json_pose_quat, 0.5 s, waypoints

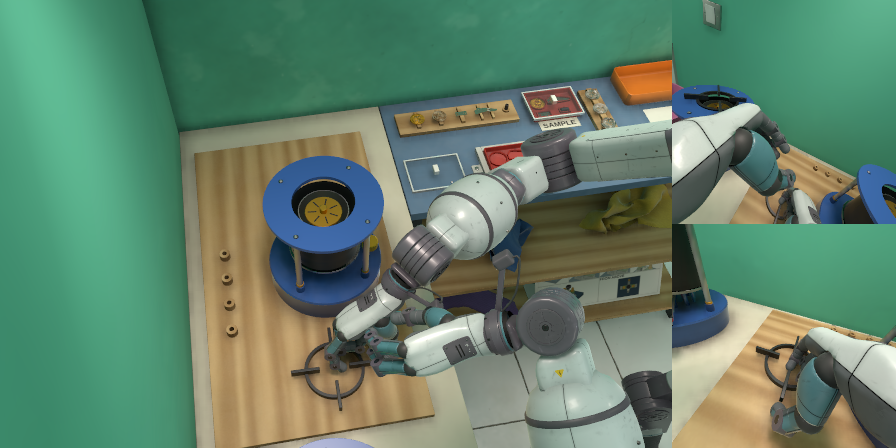R 772 -74 826, -2 34 -94, 100 7 0, 40, tips 22 17 145, 22 99 146, 9 54 93. L 745 -11 1080, 49 -59 -64, -77 -64 1, 29, tips 22 -33 153, 30 -83 155, 6 -83 155. Base. Camera 852 490 2049, -3 -59 -81, -100 7 -1
{"right": {"position": [0.772, -0.074, 0.826], "rotation": [0.128, -0.673, -0.719, -0.119], "gripper": 0.040, "thumb": [0.022, 0.017, 0.145], "index": [0.022, 0.099, 0.146], "middle": [0.009, 0.054, 0.093]}, "left": {"position": [0.745, -0.011, 1.080], "rotation": [0.183, 0.820, -0.384, 0.384], "gripper": 0.029, "thumb": [0.022, -0.033, 0.153], "index": [0.030, -0.083, 0.155], "middle": [0.006, -0.083, 0.155]}, "base": [0.000, 0.000, 0.000]}

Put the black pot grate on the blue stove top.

{"right": {"position": [0.772, -0.073, 0.825], "gripper": 0.031, "thumb": [0.024, 0.023, 0.135], "index": [0.024, 0.092, 0.136]}, "left": {"position": [0.745, -0.011, 1.079], "index": [0.030, -0.082, 0.155], "middle": [0.006, -0.084, 0.155]}}
